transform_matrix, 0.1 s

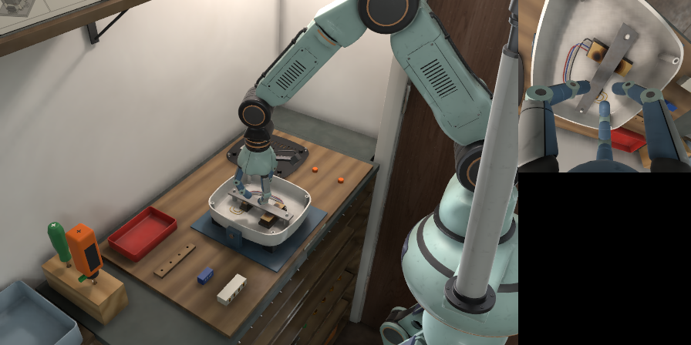R 438 154 114, 1 0 -100, 0 100 0, 33, tips 0 -32 141, 18 11 145, -18 11 146. Base. Camera -89 901 892, 45 -65 -61, -82 -57 0
matrix: -1.000 0.001 0.009 0.438 0.001 1.000 0.001 0.154 -0.009 0.001 -1.000 0.114; gripper: 0.033; thumb: 0.000 -0.032 0.141; index: 0.018 0.011 0.145; middle: -0.018 0.011 0.146
base: 0.000 0.000 0.000

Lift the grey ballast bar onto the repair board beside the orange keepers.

gripper: 0.039; thumb: 0.000 -0.039 0.146; index: 0.019 0.011 0.146; middle: -0.019 0.011 0.146
